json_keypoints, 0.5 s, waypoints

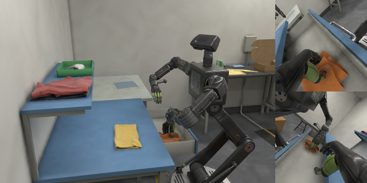R 299 -242 881, -1 35 -94, 1 94 35, 56, tips 15 11 124, 21 83 125, 4 83 125, -13 83 121, -28 86 109. L 270 25 716, 0 16 -99, 0 99 16, 30, tips 16 -27 123, 21 -71 124, 4 -74 124, -13 -75 122, -28 -77 109. Base. Camera 725 1529 1574, -13 -94 -31, -99 15 -1
{"right": {"points": [300.1, -283.9, 994.0, 298.9, -277.9, 868.2, 299.7, -206.2, 894.8], "thumb": [14.8, 11.1, 124.3], "index": [21.1, 82.6, 125.3], "middle": [4.1, 82.5, 125.1], "ring": [-12.6, 83.1, 121.4], "little": [-28.0, 85.6, 109.0]}, "left": {"points": [270.2, 6.4, 834.7, 270.3, 49.8, 720.1, 270.4, 0.2, 712.3], "thumb": [15.6, -26.9, 122.6], "index": [20.8, -70.6, 124.2], "middle": [3.9, -73.6, 123.7], "ring": [-12.6, -75.0, 121.7], "little": [-27.6, -76.5, 109.4]}, "base": [0.0, 0.0, 0.000]}

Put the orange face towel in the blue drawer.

{"right": {"points": [300.1, -283.5, 994.1, 299.0, -277.1, 868.4, 299.8, -206.2, 894.8], "thumb": [15.0, 11.5, 124.3], "index": [21.1, 82.7, 125.3], "middle": [4.2, 81.2, 125.2], "ring": [-12.5, 83.3, 121.4], "little": [-27.9, 85.1, 109.0]}, "left": {"points": [270.2, 6.5, 834.0, 270.1, 36.4, 717.2, 270.2, 14.4, 713.7], "thumb": [15.6, -36.5, 121.6], "index": [21.1, -59.6, 123.5], "middle": [3.8, -63.6, 124.2], "ring": [-12.6, -62.1, 121.9], "little": [-27.8, -63.4, 109.4]}, "base": [0.6, 0.0, 0.000]}
